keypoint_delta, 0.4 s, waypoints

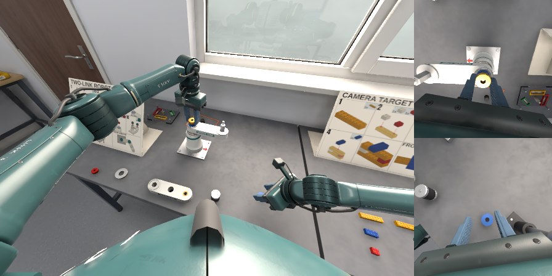R 200 505 230, -28 88 39, 79 -2 61, 51. L -61 374 481, 0 100 0, -87 0 49, 31. Base. Head 0 45. Camera 552, 0 71 71, 100 0 0

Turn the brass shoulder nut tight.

R500500500 L501500500487500507513500493 B500500500 E498499
